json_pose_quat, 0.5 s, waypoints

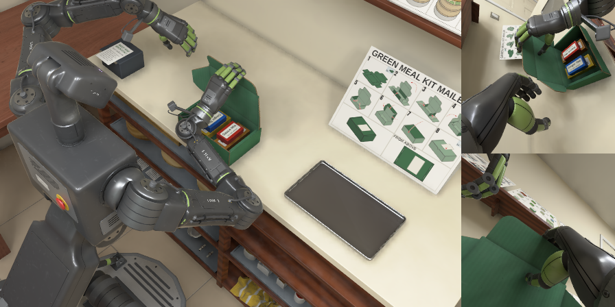R 567 -16 1079, 99 1 -17, 17 1 99, 60, tips 15 11 124, 21 87 125, 4 84 125, -12 84 122, -28 92 107. L 524 181 1101, 39 14 -91, -34 94 0, 51, tips 15 -14 124, 21 -80 125, 4 -80 125, -13 -80 122, -27 -82 109. Base. Camera -323 -769 2084, 50 42 -76, 68 -73 5
{"right": {"position": [0.567, -0.016, 1.079], "rotation": [0.456, 0.537, 0.543, 0.457], "gripper": 0.060, "thumb": [0.015, 0.011, 0.124], "index": [0.021, 0.087, 0.125], "middle": [0.004, 0.084, 0.125], "ring": [-0.012, 0.084, 0.122], "little": [-0.028, 0.092, 0.107]}, "left": {"position": [0.524, 0.181, 1.101], "rotation": [0.209, -0.169, 0.962, 0.038], "gripper": 0.051, "thumb": [0.015, -0.014, 0.124], "index": [0.021, -0.080, 0.125], "middle": [0.004, -0.080, 0.125], "ring": [-0.013, -0.080, 0.122], "little": [-0.027, -0.082, 0.109]}, "base": [0.000, 0.000, 0.000]}

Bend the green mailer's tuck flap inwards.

{"right": {"position": [0.538, -0.015, 1.027], "rotation": [0.448, 0.544, 0.547, 0.452], "gripper": 0.056, "thumb": [0.015, 0.010, 0.124], "index": [0.021, 0.079, 0.126], "little": [-0.028, 0.080, 0.110]}, "left": {"position": [0.526, 0.181, 1.099], "index": [0.021, -0.080, 0.126], "ring": [-0.012, -0.080, 0.122]}}
